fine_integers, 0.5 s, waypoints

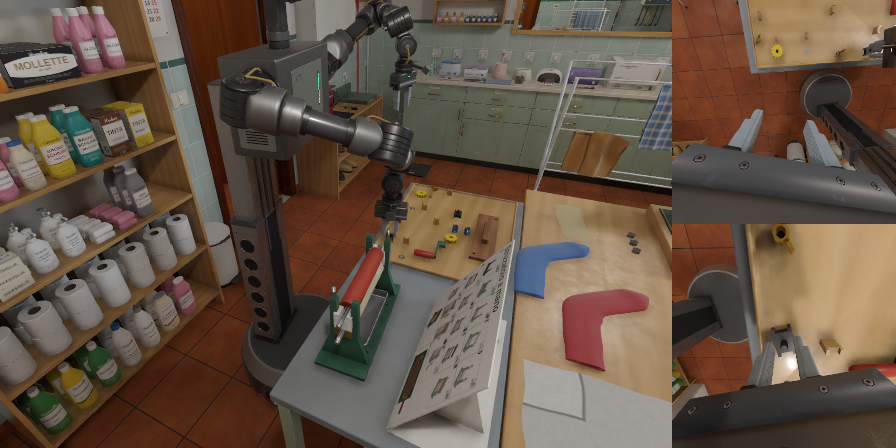R 399 38 874, 0 0 -100, 99 10 0, 28. L 348 390 1230, 0 0 -100, -40 -92 0, 58. Base. Camera 585 -1016 1614, -29 78 -55, 94 33 -3
39902,3797,87376,21022,23336,-73,2779,34752,38973,123036,30752,-6406,49,5800,0,0,0

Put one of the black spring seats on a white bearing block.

39977,3685,89644,21021,23334,-53,0,34807,38915,123029,30751,-6406,50,5800,-2,0,13
